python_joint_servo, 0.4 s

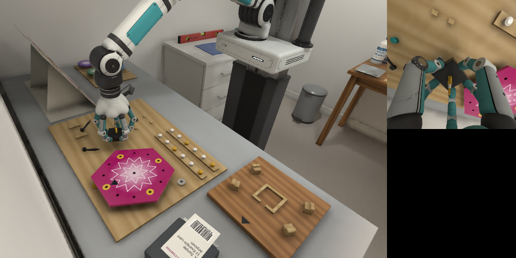R joints -1 62 67 0 51 -60, 732 15 866, 0 0 -100, 49 87 0, 55, tips 0 -38 147, 33 -11 146, 18 29 146, -19 29 146, -33 -11 146. Torso joints 742. Base. Camera 975 635 1378, -56 -57 -60, -75 65 8
arm.servo_j([-0.022, 1.076, 1.170, -0.001, 0.892, -1.040])
arm.gripper.move(0.055)
arm.move_thumb(0.000, -0.038, 0.147)
arm.move_index(0.033, -0.011, 0.146)
arm.move_middle(0.018, 0.029, 0.146)
arm.move_ring(-0.019, 0.029, 0.146)
arm.move_little(-0.033, -0.011, 0.146)
torso.move(0.742)
base.move(0.000, 0.000, 0.000)

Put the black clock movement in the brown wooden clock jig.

arm.servo_j([-0.126, 0.976, 1.329, 0.001, 0.836, -1.227])
arm.gripper.move(0.040)
arm.move_thumb(0.000, -0.024, 0.142)
arm.move_index(0.017, -0.006, 0.139)
arm.move_middle(0.016, 0.013, 0.140)
arm.move_ring(-0.016, 0.012, 0.140)
arm.move_little(-0.017, -0.005, 0.140)
